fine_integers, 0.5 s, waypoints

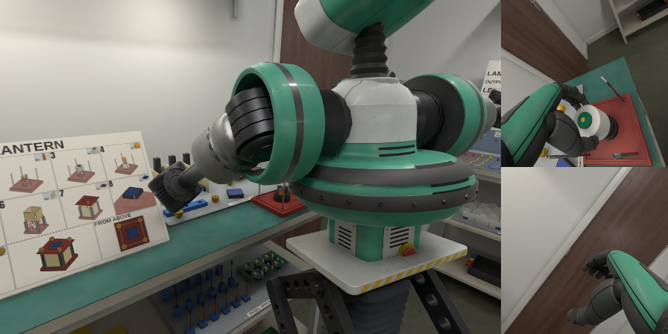R 567 -381 332, 64 -1 -77, 77 0 64, 71, tips 15 4 125, 21 90 125, 4 90 125, -12 90 122, -27 91 109. L 401 -52 122, 0 0 -100, -58 82 1, 50, tips 15 -15 124, 24 -80 125, 6 -80 125, -10 -43 56, -22 -42 51. Base. Camera -358 428 416, 86 -41 -30, -42 -91 4
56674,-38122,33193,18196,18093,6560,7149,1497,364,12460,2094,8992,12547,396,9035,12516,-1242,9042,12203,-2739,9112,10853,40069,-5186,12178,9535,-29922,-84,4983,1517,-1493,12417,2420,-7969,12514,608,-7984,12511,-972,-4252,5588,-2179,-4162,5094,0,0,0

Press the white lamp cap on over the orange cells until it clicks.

56702,-38118,33175,18197,18092,6557,7152,1546,461,12425,2093,9010,12546,399,9052,12518,-1238,8975,12197,-2765,9285,10834,40394,-5295,9880,9589,-30073,56,3538,1798,-4665,11599,2222,-6293,12253,606,-6312,12108,-988,-4201,5637,-2145,-4163,5094,-1,-2,-1
